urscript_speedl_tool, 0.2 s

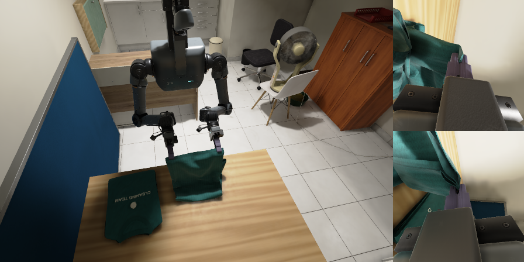R -124 831 556, 18 33 -93, 6 -95 -32, 4. L 129 833 606, 18 32 -93, 6 -95 -32, 5. Base. Camera 1838, 1 75 67, 100 -1 0

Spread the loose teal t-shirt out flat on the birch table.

speedl(in_tool([0.000, 0.104, 0.074, 0.15, -0.02, 0.01]), a=5) # right
rq_move(255) # right
speedl(in_tool([0.001, 0.106, 0.078, 0.15, -0.01, -0.02]), a=5) # left
rq_move(255) # left
set_base([0.000, 0.000, 0.00])
